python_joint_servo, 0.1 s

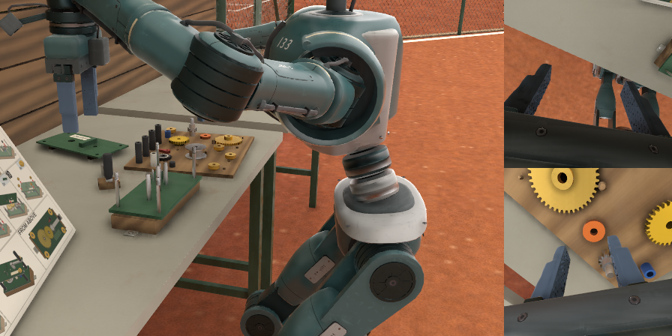R joints 82 94 -93 97 -91 80 -140, 345 -543 79, -1 -1 -100, 60 80 -1, 45. L joints 118 62 -91 101 -72 110 -138, 416 322 317, 0 0 -100, 0 -100 0, 80. Torso joints 347. Base. Camera 118 1154 559, 5 -93 -35, -100 -6 2
right.servo_j([1.437, 1.633, -1.615, 1.692, -1.589, 1.401, -2.442])
right.gripper.move(0.045)
left.servo_j([2.051, 1.083, -1.594, 1.755, -1.261, 1.921, -2.414])
left.gripper.move(0.080)
torso.move(0.347)
base.move(0.000, 0.000, 0.000)

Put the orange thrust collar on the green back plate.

right.servo_j([1.410, 1.612, -1.636, 1.681, -1.594, 1.353, -2.432])
